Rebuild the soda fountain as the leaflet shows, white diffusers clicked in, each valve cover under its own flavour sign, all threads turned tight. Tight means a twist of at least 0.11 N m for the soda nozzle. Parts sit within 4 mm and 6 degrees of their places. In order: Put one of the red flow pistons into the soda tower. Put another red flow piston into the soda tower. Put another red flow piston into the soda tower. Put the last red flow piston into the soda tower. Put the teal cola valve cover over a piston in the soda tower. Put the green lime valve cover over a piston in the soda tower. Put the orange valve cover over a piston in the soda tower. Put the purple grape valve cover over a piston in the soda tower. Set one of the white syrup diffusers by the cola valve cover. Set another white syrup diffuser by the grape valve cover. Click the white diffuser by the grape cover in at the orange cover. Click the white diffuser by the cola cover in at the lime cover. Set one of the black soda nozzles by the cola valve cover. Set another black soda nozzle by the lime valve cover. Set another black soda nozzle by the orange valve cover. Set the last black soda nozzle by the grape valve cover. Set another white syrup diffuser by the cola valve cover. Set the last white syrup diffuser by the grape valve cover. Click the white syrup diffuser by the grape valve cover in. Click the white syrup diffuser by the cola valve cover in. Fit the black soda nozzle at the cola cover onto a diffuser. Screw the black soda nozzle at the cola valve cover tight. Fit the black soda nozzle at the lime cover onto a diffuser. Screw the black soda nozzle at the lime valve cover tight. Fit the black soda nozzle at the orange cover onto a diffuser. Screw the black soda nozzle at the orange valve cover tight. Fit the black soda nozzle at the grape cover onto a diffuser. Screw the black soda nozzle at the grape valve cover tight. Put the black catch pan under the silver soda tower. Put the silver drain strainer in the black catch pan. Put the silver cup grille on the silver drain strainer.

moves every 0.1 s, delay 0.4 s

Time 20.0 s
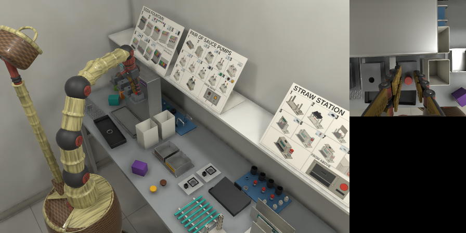C541 R439766622512599510561501421026e390689519

R540505461503500497500
R546512459503500496500
R551515457503500496500
R553518457502500496500
R555519457502500495500
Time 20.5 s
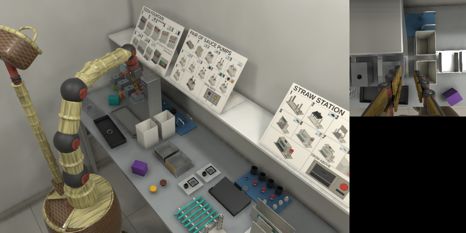C541 R448759610514598513561502421026e389686509

R555521458503500495500
R555520458503501495500
R555520458503501495503
R555521459502501495503
R556522459502500495500
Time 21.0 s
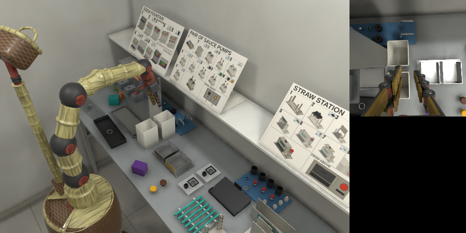C541 R474768590520596518562502421026e391685500

R556522460503500495500
R556523460503501494500
R556522460503501494500
R556522461503500495500
R557522461503500495500
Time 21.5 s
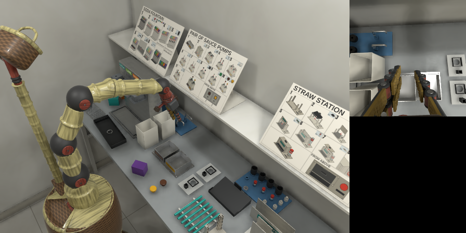C541 R502779569527594523561502421030e399687497

R557523461502501495500
R556524461502501495500
R555523462503501495500
R555523463503500494500
R556523464503500494500
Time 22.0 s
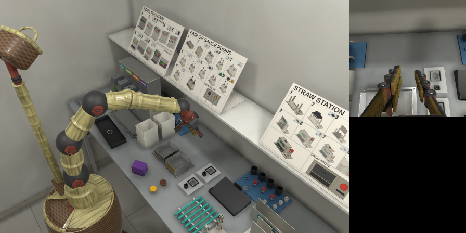C541 R531791549534590528561502421029e415693496

R556524464503501495500
R557524464503501495500
R556523464503501494500
R556523465503500494500
R555523466503500495500
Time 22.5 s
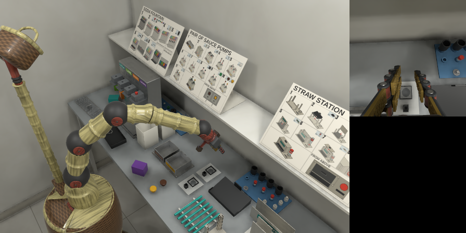C541 R560803530540586532561501421029e436705491

R554523467503500495500
R551522469503501495500
R539516475502501495500
R526510484
R512502494501500497500
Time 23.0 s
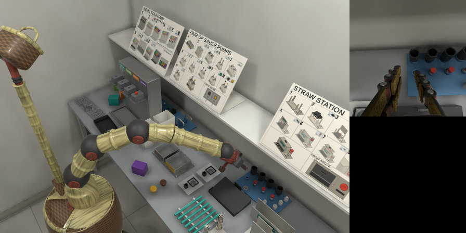C541 R589816511546581537561501421029e458724483

R503499500
hold
hold
hold
hold
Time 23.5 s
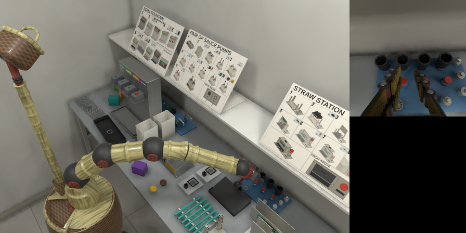C541 R607824500550577539561501421029e471742477

R498498501
hold
hold
R498497501
hold
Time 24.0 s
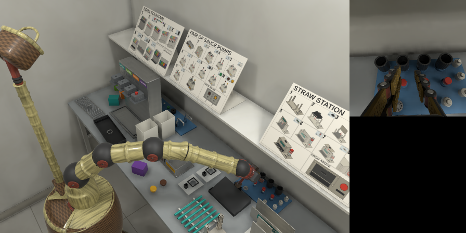C541 R607824500551577539561500421029e471742477

hold
R496501504495500506500
R495504507491500511500
R495509508490500513500
R495513505491501511500
R496515502494501506500
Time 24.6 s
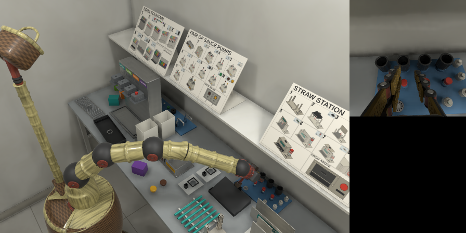C541 R607824500550577539561500421029e470742477

R497513501498500502484
R497509500500500500500
R498504500
hold
R498498500
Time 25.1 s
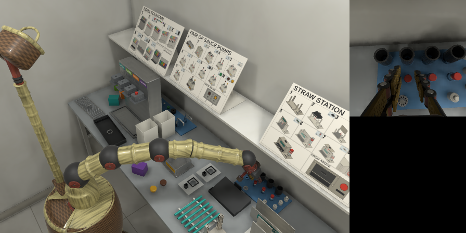C541 R606831503536589527560499420029e476749482

hold
hold
hold
hold
hold
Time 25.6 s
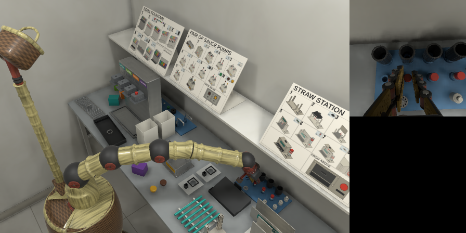C541 R606833503536589527560500420017e477751483

hold
R497497500
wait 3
R496484501
R492471503
R479462509501500499500
R464466516502500498500
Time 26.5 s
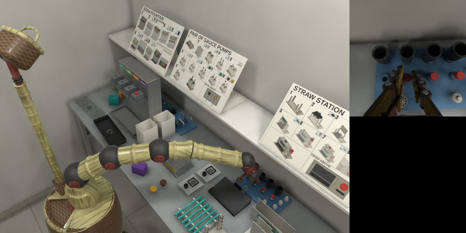C541 R605833503537589527560500420017e477750482

R451468524502500498500
R445468529501500499500
R444469531500499500500
R444470532
R444470532
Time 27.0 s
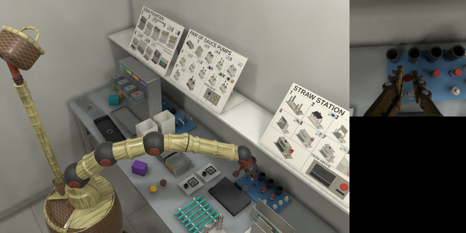C541 R598822506538588528560500420017e469736484

R443469533
R444469534
R444470535
R444471535500500502500
R444471535
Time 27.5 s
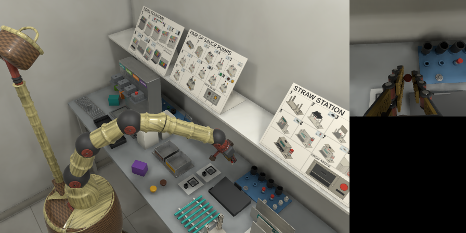C541 R570807522540587529560499420017e444711489

R445471536
R445472537499499502500
R445472537
R445472537
R445473538
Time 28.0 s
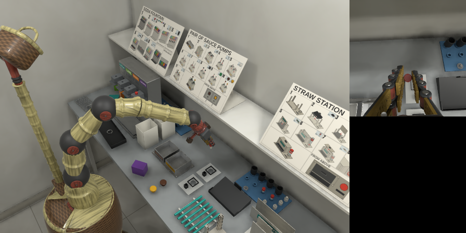C541 R542792539540587529560499420017e420695493

R446473539
R446474539
R446475539500499502500
R446475539
R447475540
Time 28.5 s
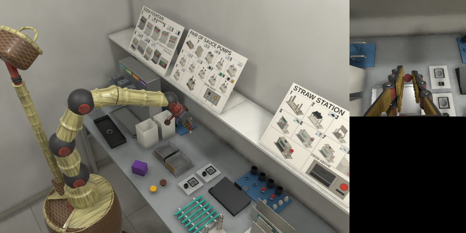C541 R514779558539588528560499420017e398687493

R447476541500500501500
R447477541
R447477541500499502500
R448477541500499502500
R449478542
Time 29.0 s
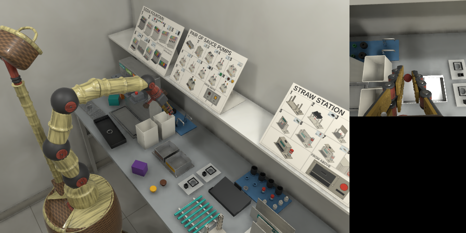C541 R486768578538588528561499420017e384684490

R450479544500500501500
R451481545
R452484547
R453488550
R454492552
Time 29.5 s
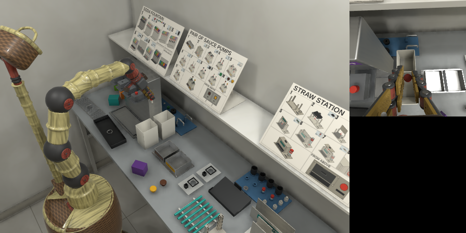C541 R459757599537589528561499421017e380683491

R458500550
R464506544
R476512529
R487514514
R495510503
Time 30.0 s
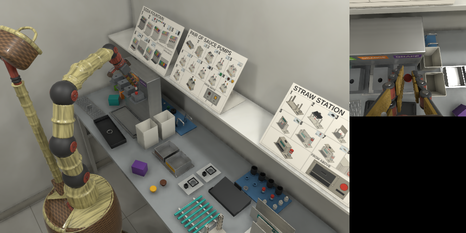C541 R435751624537589527560499420017e381685505

hold
hold
hold
hold
R500498499
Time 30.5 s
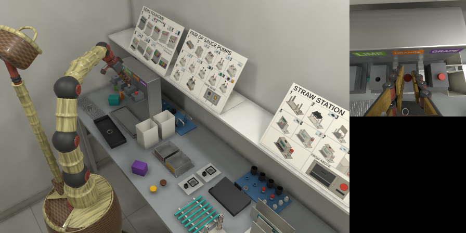C541 R424757638536589527561500420017e380688515

R501498498
R502498497
hold
hold
hold
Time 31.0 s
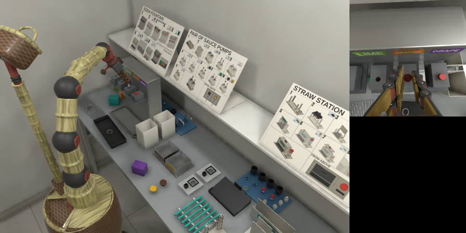C541 R424757638536589528561500421017e380688515

R500502498500500502500
R500505498501500503500
R500510497
R500512497
R499513498
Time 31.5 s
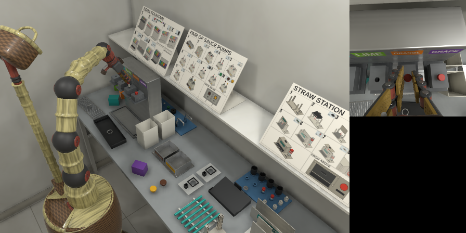C541 R424757637536589528561500421017e380688515

R499511499
R500507499
hold
hold
hold
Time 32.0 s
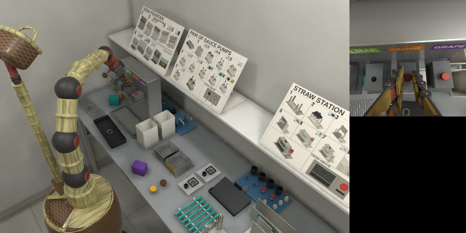C541 R424763637534590528561502420017e381688515

hold
R499498498500500500510
R499498498500500500509
hold
hold
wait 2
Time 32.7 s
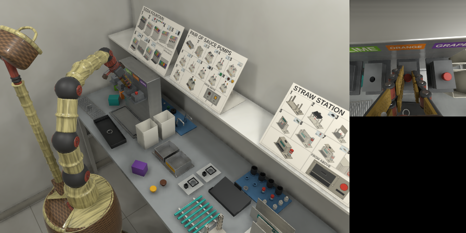C541 R424765637534590528561502421017e381688516

R500496497
R501486490
R503476481
R514475470501500500500
R526482463502500499500
R539491457
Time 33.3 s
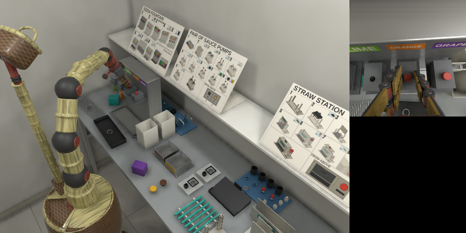C541 R424764637534590528561502421026e381688516

R545496454501500499500
R549502453501500499500
R550507453501500498500
R551511454
R552513455500501498500
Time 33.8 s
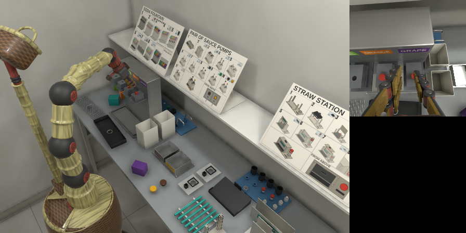C541 R436756620534589530561503421026e380685502

R554514456500501497500
R555516456
R555517456501501498500
R556517456501501497503
R556518457
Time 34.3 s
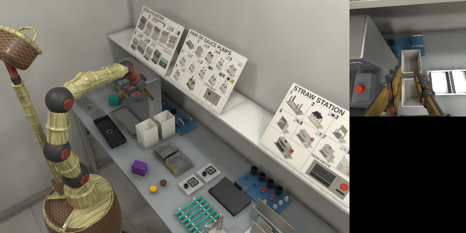C541 R462761597536588532561504421026e380684490

R556519457500501497500
R556519458
R556519458501500497500
R556520458501500497500
R556521458501501497500
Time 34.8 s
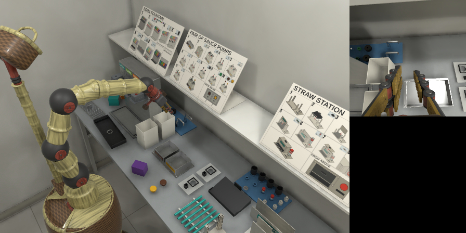C541 R491771576539586533561503421026e384685490

R556520459
R555521460501501498500
R555522460501500497500
R555523460
R555522460500501497500
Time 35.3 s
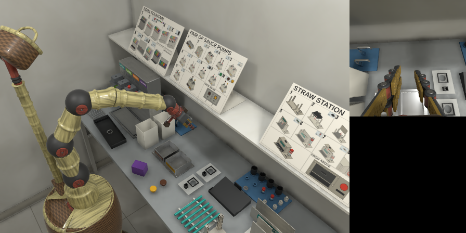C541 R520781555542584535561502421029e398688492

R555523461501501497500
R555524462
R555524462501500497500
R555524462
R554524463501501497500
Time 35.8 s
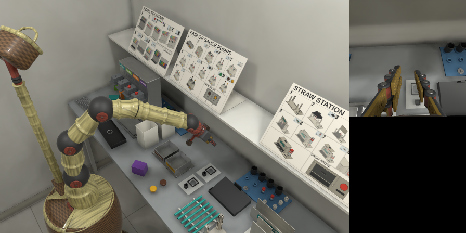C541 R548793535545582536561502421029e420696491

R554524464501501497500
R554525464501501497500
R555525464501500497500
R554525464501500497500
R553524466501500497500
